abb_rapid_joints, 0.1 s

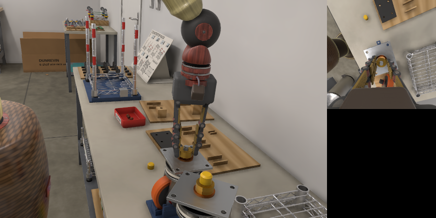R joints 8 10 34 97 0 38 -89, 539 -75 191, -1 0 -100, 99 -16 -1, 32. Torso joints 248. Base. Camera 338 -684 542, 20 90 -38, 98 -19 7
MoveAbsJ [8.4,10.0,34.5,97.4,-0.1,38.5,-89.1], vmax, fine, tool0;
g_MoveTo 32.2;
Set_torso [247.6];
Set_base [0.0,0.0,0.0];

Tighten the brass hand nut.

MoveAbsJ [8.4,9.8,34.7,97.6,0.1,37.8,-57.2], vmax, fine, tool0;
g_MoveTo 26.5;
Set_base [0.1,0.0,0.0];
